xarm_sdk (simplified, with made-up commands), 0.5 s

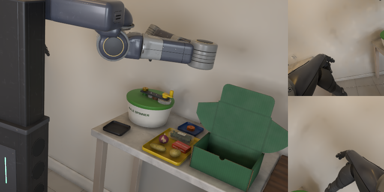R 593 -177 1163, 55 8 -83, 78 29 55, 96, tips 15 -12 123, 23 106 124, 6 106 125, -10 40 67, -21 39 60. L 362 280 1067, 22 -20 -96, -98 -8 -21, 72, tips 15 12 123, 15 -106 124, 6 -44 74, -10 -40 67, -21 -39 60. Base. Camera -841 -644 1518, 88 29 -37, 36 -93 12
right.set_servo_cartesian([593.4, -176.8, 1162.8, 146.6, 5.6, 106.9])
right.set_gripper_position(850)
right.move_thumb(15.1, -12.3, 123.0)
right.move_index(23.3, 105.6, 124.3)
right.move_middle(6.2, 106.3, 125.3)
right.move_ring(-10.0, 40.0, 66.5)
right.move_little(-21.1, 39.3, 59.5)
left.set_servo_cartesian([362.0, 280.1, 1067.3, -167.8, -12.2, -88.0])
left.set_gripper_position(636)
left.move_thumb(15.1, 12.3, 123.0)
left.move_index(15.3, -105.5, 123.8)
left.move_middle(6.0, -43.6, 74.3)
left.move_ring(-10.0, -40.2, 66.5)
left.move_little(-21.0, -39.3, 59.7)
base.move(0.0, 0.0, 0.0)

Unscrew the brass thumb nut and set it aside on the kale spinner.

right.set_servo_cartesian([562.8, -208.9, 1111.4, 168.6, -15.2, 74.9])
right.move_thumb(14.9, -12.0, 123.1)
right.move_index(22.6, 105.7, 124.2)
right.move_middle(5.5, 106.3, 125.3)
right.move_ring(-10.1, 40.2, 66.5)
right.move_little(-21.4, 39.0, 60.1)
left.set_servo_cartesian([362.2, 280.2, 1067.5, -167.8, -12.3, -88.1])
left.set_gripper_position(635)
left.move_thumb(15.0, 12.0, 123.1)
left.move_index(15.4, -105.7, 124.1)
left.move_middle(6.0, -43.3, 74.7)
left.move_ring(-10.1, -40.4, 66.5)
left.move_little(-21.4, -39.0, 60.1)
